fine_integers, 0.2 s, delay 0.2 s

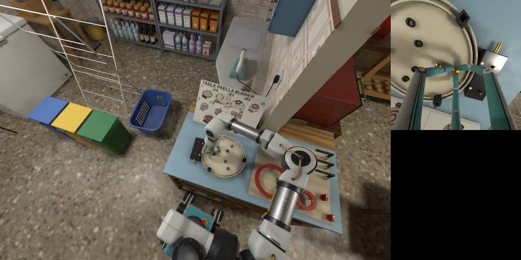R 464 114 848, -1 -1 -100, -1 100 -1, 12, tips 0 -12 199, 11 6 199, -11 6 199. Base. Camera 108 26 1798, 42 23 -88, 47 -88 0
46385,11410,84765,171,-31282,217,1166,0,-1217,19897,1053,599,19873,-1092,591,19905,0,0,0

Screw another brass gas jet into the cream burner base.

46360,11532,84699,9552,-29738,67,1747,0,-1505,19817,1320,733,19817,-1289,738,19856,-10,-1,0
